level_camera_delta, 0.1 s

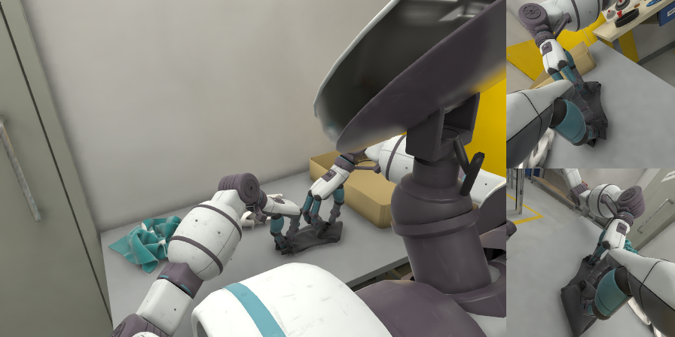R 163 653 945, -7 100 -3, -92 -8 -38, 37, tips 21 30 153, 30 87 155, 6 87 155. L 48 675 885, 6 100 4, -86 7 -51, 0, tips 21 -40 154, 29 -60 154, 6 -61 154. Base. Camera 704, -4 44 90, 100 8 0

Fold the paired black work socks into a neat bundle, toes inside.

R511474507500501500501t500498500i500501500m500501500 L500500500500500500501t505462484i500523489m501510495 B500500500
